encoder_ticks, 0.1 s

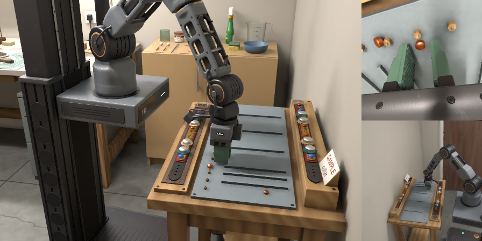R joints 25 42 105 0 33 -26, 470 -188 18, 0 0 -100, -3 100 0, 24. Torso joints 526. Base. Camera 654 -1089 528, -29 87 -41, 95 32 -1
2327,2529,3239,2045,2423,1749,24,526,0,0,2048

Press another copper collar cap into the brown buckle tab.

2327,2536,3238,2045,2417,1749,24,526,0,0,2048
